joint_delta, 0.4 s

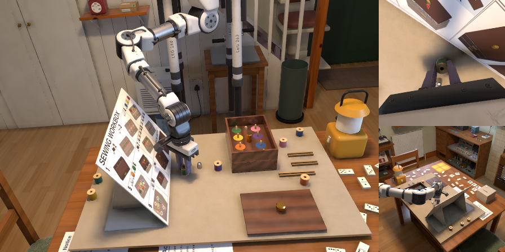R joints 57 90 -112 94 89 -68 -99, 750 -112 48, 0 0 -100, -70 -72 0, 26. Torso joints 688. Base. Camera 1589 -32 789, -83 -5 -56, 1 100 -9

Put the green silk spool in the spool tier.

R510528526523524476494495 T503
